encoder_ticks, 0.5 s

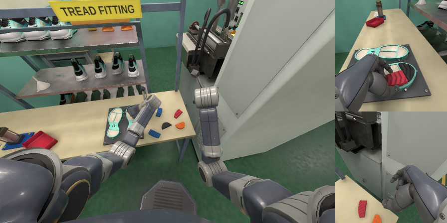R joints -22 32 -2 108 -31 -102 73, 539 -114 1074, 41 28 -86, 55 -83 -1, 32, tips 15 14 124, 15 80 126, 6 43 74, -10 40 66, -22 39 59. L joints 2 34 -21 62 -36 -101 141, 566 296 880, 45 27 -85, 50 -86 -1, 22, tips 15 -21 125, 15 -72 126, 7 -44 73, -10 -40 64, -21 -39 58. Torso joints 651. Base. Camera 109 9 1505, 61 7 -79, 12 -99 0
1803,2412,2030,3271,1697,891,2878,32,15,14,124,15,80,126,6,43,74,-10,40,66,-22,39,59,2073,2432,1810,2750,1641,899,3648,22,15,-21,125,15,-72,126,7,-44,73,-10,-40,64,-21,-39,58,651,0,0,2048

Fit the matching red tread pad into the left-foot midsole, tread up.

1803,2412,2030,3271,1697,891,2878,33,15,14,124,15,80,126,6,43,74,-10,40,66,-21,39,59,2071,2430,1816,2729,1646,916,3665,20,15,-22,125,15,-70,125,6,-44,73,-10,-40,64,-21,-39,58,651,0,0,2048
